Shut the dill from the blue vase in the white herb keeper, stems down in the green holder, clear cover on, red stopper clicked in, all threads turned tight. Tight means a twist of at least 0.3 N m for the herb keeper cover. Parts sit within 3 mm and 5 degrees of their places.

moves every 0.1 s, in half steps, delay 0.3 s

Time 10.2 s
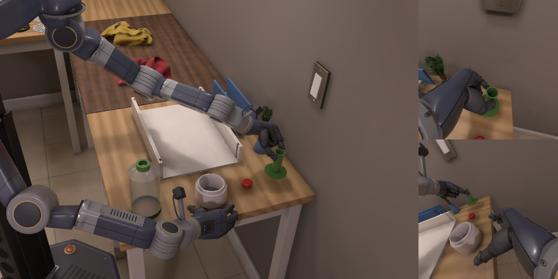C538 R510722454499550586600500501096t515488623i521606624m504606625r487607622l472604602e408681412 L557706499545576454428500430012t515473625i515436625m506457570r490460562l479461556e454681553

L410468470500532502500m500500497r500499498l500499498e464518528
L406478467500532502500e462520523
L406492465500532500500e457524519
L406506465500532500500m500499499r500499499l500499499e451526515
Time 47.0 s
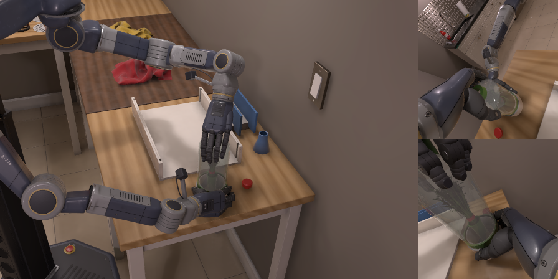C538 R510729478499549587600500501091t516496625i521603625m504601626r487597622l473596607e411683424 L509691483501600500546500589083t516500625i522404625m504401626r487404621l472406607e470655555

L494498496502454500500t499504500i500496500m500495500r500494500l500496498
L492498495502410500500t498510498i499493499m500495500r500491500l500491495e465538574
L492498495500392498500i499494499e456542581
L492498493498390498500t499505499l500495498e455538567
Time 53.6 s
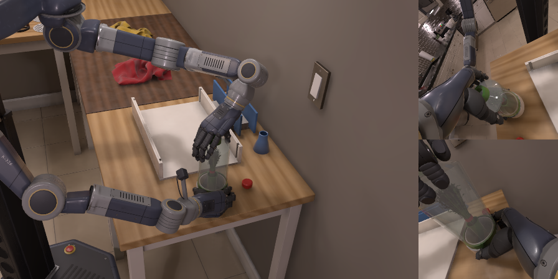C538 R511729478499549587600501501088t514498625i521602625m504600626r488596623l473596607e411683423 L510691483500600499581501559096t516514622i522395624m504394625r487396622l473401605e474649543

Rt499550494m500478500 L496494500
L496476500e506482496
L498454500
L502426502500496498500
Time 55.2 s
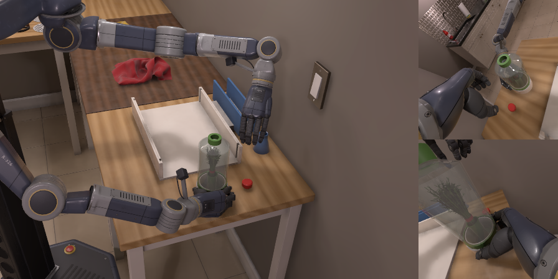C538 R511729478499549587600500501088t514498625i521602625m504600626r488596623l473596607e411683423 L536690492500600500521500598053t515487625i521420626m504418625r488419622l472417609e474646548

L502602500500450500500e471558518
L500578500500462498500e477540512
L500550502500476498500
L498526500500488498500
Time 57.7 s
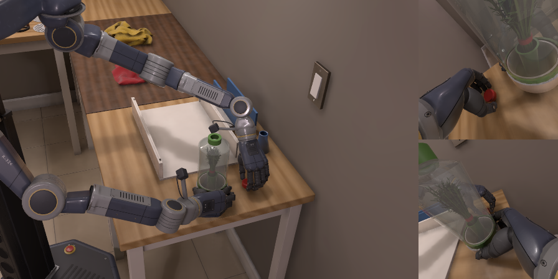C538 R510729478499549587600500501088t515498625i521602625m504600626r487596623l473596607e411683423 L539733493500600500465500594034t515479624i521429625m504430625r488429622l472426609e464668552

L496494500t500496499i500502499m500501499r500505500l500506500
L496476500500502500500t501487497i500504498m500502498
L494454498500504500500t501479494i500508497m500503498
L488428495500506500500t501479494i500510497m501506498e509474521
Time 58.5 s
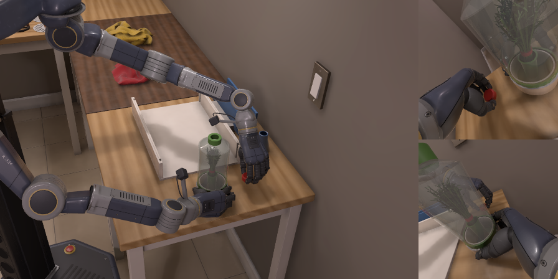C538 R510729478499549587600500501088t515498625i521602625m504600626r487596623l473596607e411683423 L537721492500600500468500595026t516474624i521433625m504432625r488438622l472435609e465664557

L471398488500510500500e513460511
L471396486500510502500e516458503
L469398488500510502500e516456503
L463400483500510500500e514458501
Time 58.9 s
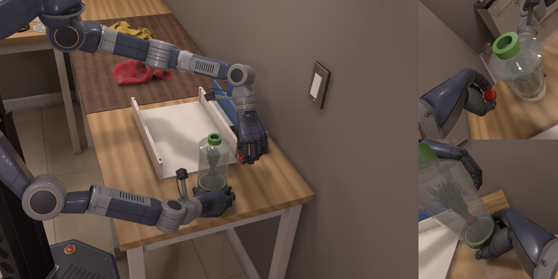C538 R510729478499549587600500501088t515498625i521602625m504600626r487596623l473596607e411683424 L532699490500600500476500597026t516474624i521433625m504433625r488438622l472436609e467656562

L453408481500510500500e510462503
L436434473500510500500e504476506
L426462469500510500500
L440490474500508502500
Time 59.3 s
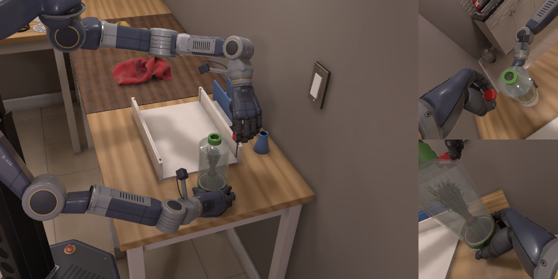C538 R510729478499549587600500501088t515498625i521602625m504600626r487596623l473596607e411683423 L525678487500600500483500599026t516474624i521433625m504433626r488438622l472436609e469647564

L465510485500504502500
L482516493500502500500
L490508497500502500500
L494502498
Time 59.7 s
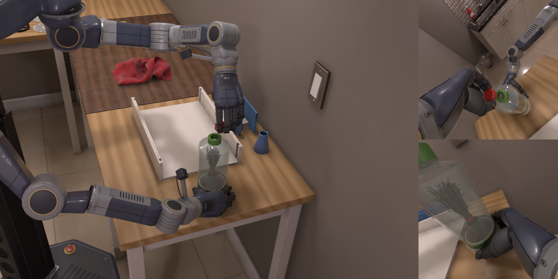C538 R510729478499549587600500501088t515498625i521602625m504600626r487596623l473596607e411683424 L512672481500600500490500599026t516474624i521433625m504433626r488438622l472436609e468647565

hold
hold
L498498500
hold
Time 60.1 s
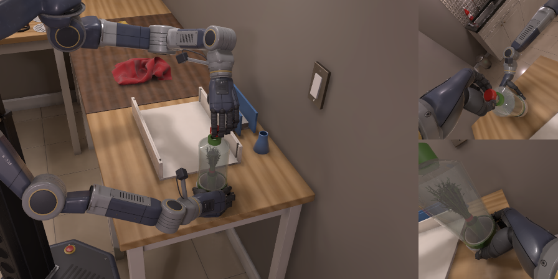C538 R510729478499549587600500501088t515498625i521602625m504600626r487596623l473596607e411683423 L511673481500600500490500600026t516474624i521433625m504433626r488438622l472436609e468648565

hold
L494502506498500496500t502476492i500514496m500509496
L491506511496500494500t503469489i500518495m500511496
L491514509498500494500t505458480i499524491m500515494
L494522504t505457479i499525491
L496526500500500500500t505456478i499528489m501517493r500502500l500502500
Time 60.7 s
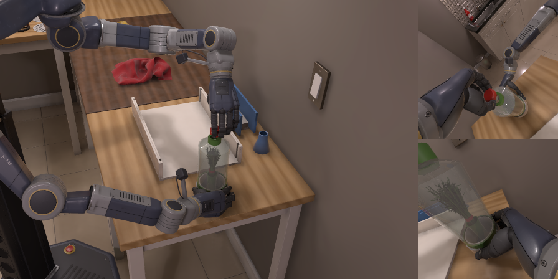C538 R510729478499549587600500501088t515498625i521602625m504600626r487596623l473596607e411683424 L511674482502600499490501600026t516474624i521433625m504433625r488438622l472436609e467650567

L498524498t505460481i498527490
L498524498t504465485i494521492m502515495
L498532498t503471489i494516494m502512496e496510500
L500532500t502474491i498515495m503510497
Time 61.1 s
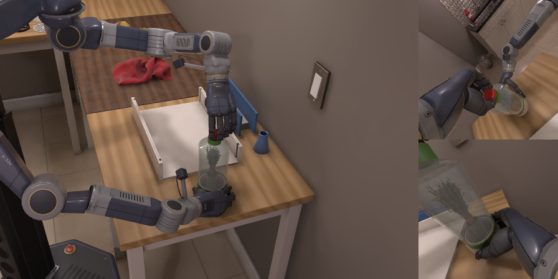C538 R510729478499549587600500501088t515498625i521602625m504600626r487596623l473596607e411683424 L510678483503600498490502600022t516472623i528437625m503432625r488439622l472437609e465653568

L500530500t501481494i498510497m502507498
L500516500t500493498i499504499m501503500
L500498500t499500500i499499500m500500501r500499500l500499500
L500474498t499502500i499498500m500498501r500497500l500497500
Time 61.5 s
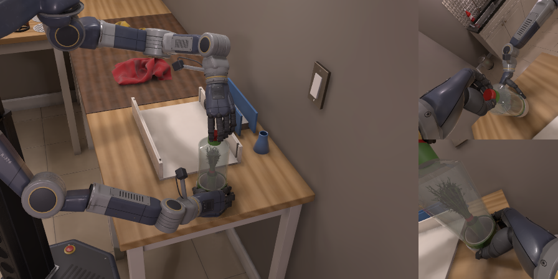C538 R510729478499550587600500501088t515499625i521603625m504600626r487596623l473596607e411682424 L510679482504600497490503599024t517473624i523435625m502433624r488440622l472438609e465653568

Rt499550494r501492501 L498450498t499502500i499497500m500497500r500496500l500496500
L496446500t500502500i500497500m499496500r500495500l500495500
L494460502t500511500i500489500m500489500r500488500l500486500
L496476500t499510500i499491500m501491500r500488500l500486500
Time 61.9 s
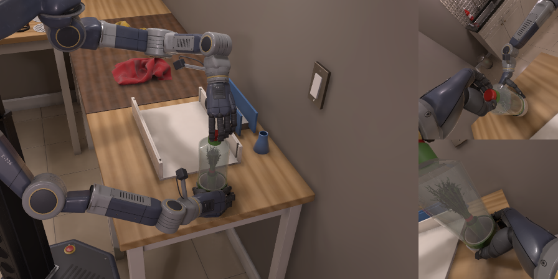C538 R510729478499549587600500501088t516498625i521602625m504600626r487596623l473596607e411683424 L510675482503600499490502600029t516475624i522432625m502431625r488438622l472436609e467650567

L498486500t499507500m502494500r500488500l501488500
L498494500i499498500e502490502
Lm501500500
hold
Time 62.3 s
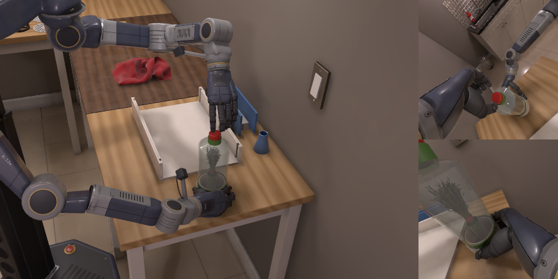C538 R510729478499549587600500501088t516498625i521602625m504600626r488596623l473596607e411683424 L510668482503600499490502600048t516485624i522422625m502421625r488425622l472421610e468647567

hold
Rt498526500i500491502m500489500r500496500l500501500 L482494505
R496498498t500501500i500499500m500499500r500500501l500501500 L465490510
R495496480t500499500i500502499m500501500r500502500 L445484518
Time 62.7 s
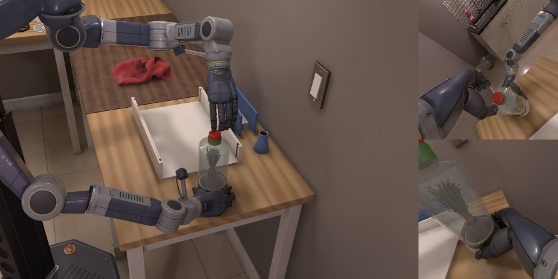C538 R510729478499549587600500501088t515498625i521602625m504600626r488596623l473596607e410683423 L510668483503600499490502600050t515486624i521421625m504421625r488420622l473418610e468646567

R495492454t500498500i500503499m500502500r500503500l500502499 L430480525
R498486422t500496500i500504498m500504500r500504500l500504498 L422480527e473504540
R495480403t500489496i500509495m500510496r500512496l500509495 L424480525e475498536
R473476404t500488495i500507496r500512496l499513492 L442484520
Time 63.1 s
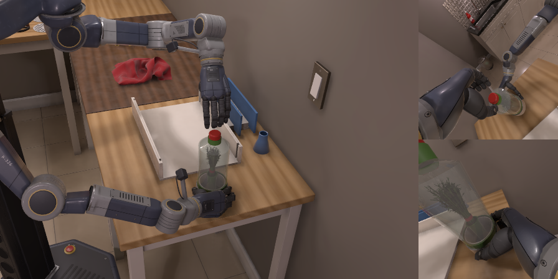C538 R510729476499550587600500501090t516497625i521603625m504601626r488597623l473596607e410683422 L502665486503600499490502600050t515486624i521421625m504421625r488420622l473418610e464648573

R446474414i500504498m500506497r500509496l499512493 L461490513
R427474425t500496498i500501500r500504498e424530446 L477494506
R424474435r500502499l499504497
R439480454t500498499
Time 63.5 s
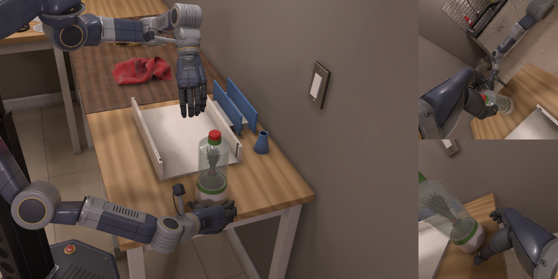C538 R507725456499550587600500501096t516485621i521611621m504610623r487610620l473604602e403685412 L488662491504600499490502600050t515486624i521421625m504421625r488420622l473418610e459648580

R458486471l499502499
R477492484l499502498
R488496493
Rl500502498
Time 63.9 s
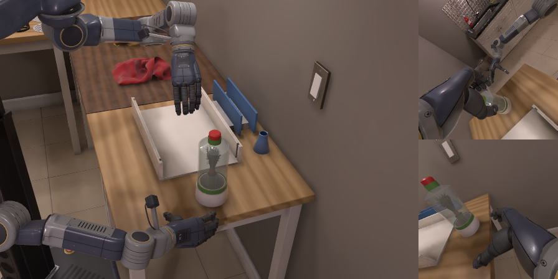C538 R493720444500550587600500501096t516483620i521612621m504612622r487612618l473608600e389690406 L487661491503600499490502600050t515486624i521421625m504421625r488420622l473418610e459648580

Rl500502498
hold
hold
hold
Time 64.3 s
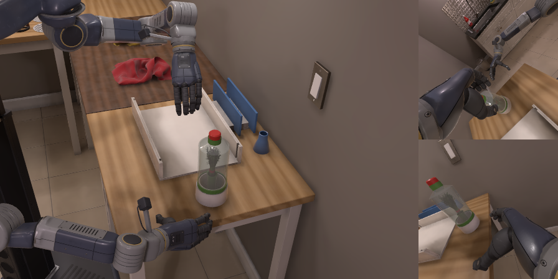C538 R491720442499549587600500501096t515481619i521612621m504612622r487612618l473607600e388691405 L487661491503600499490502600050t515486624i521421625m504421625r488420622l473418610e459648580

hold
L498500500
R500500500
hold
R498498500
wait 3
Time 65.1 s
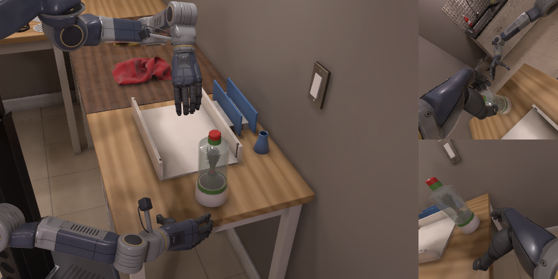C538 R491720442499549587600500501096t515481619i521612621m504612622r487612618l473607600e389690405 L487662492503600499490502600050t515486624i521421625m504421625r488420622l473418610e459648580

hold
hold
hold
hold
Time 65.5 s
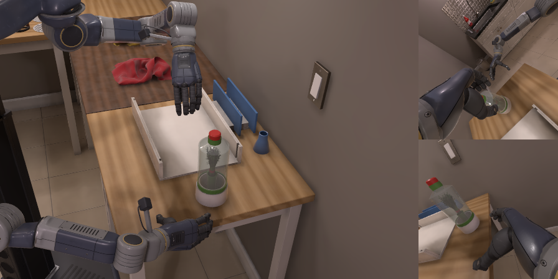C538 R491720442499549587600500501096t515481619i521612621m504612622r487612618l473607600e388690405 L487662492503600499490502600050t515486624i521421625m504421625r488420622l473418610e459648580

hold
hold
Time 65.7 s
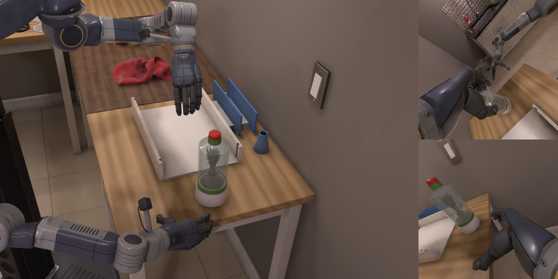C538 R491720442499549587600500501096t515481619i521612621m504612622r487612618l473607600e388690405 L487662492503600499490502600050t515486624i521421625m504421625r488420622l473418610e459648580

hold
hold
hold
hold
hold
hold
hold
hold
hold
Rl499503498
hold
Rl499503498
Rl499501499
done
